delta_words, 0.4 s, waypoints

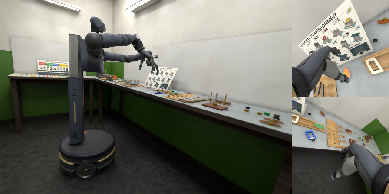R 8 -14 1036, 1 100 0, 99 -1 13, 61, tips 15 -6 125, 15 97 126, 6 43 74, -10 41 66, -21 39 60. L 98 25 1511, 0 100 -1, -69 -1 -72, 89, tips 15 6 125, 23 -99 125, 6 -99 125, -10 -40 66, -21 -39 60. Base. Camera 1025, 2 19 98, 100 -8 0

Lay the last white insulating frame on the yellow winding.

R right 2 down 2 near 3 tipaway 0 open 1t500500500i500503499m500500500r500500500l500500500 L right 3 down 1 near 3 tipaway 0 open 1t500500500m500499500l500500500 B533498425
